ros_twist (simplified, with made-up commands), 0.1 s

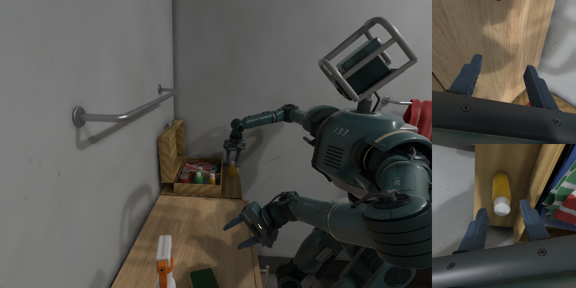R 388 -507 91, 7 -19 -98, 94 35 0, 44. L 432 152 101, 66 -30 -69, 63 -29 72, 58. Base. Camera 513 781 585, -2 -95 -30, -100 1 3

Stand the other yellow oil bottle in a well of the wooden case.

right_twist: {linear: {x: 0.000, y: 0.001, z: -0.053}, angular: {x: 0.03, y: 0.04, z: 0.00}}
right_gripper: {position: 0.044}
left_twist: {linear: {x: 0.000, y: 0.000, z: 0.000}, angular: {x: 0.00, y: 0.00, z: 0.00}}
left_gripper: {position: 0.058}
cmd_vel: {linear: {x: 0.000, y: 0.000}, angular: {z: 0.00}}
